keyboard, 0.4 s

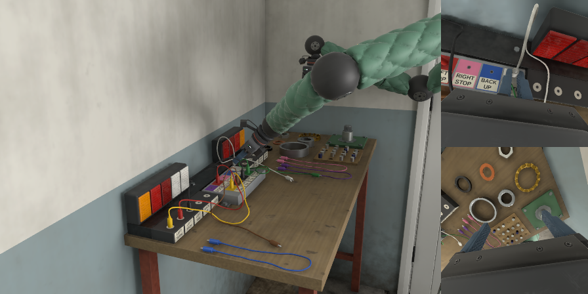R 419 349 1950, 0 100 0, 74 0 67, 110. L 48 531 1543, -64 71 29, 42 0 91, 12. Camera 604, -1 30 96, 100 3 0

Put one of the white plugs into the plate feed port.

L> a1 f13 x12
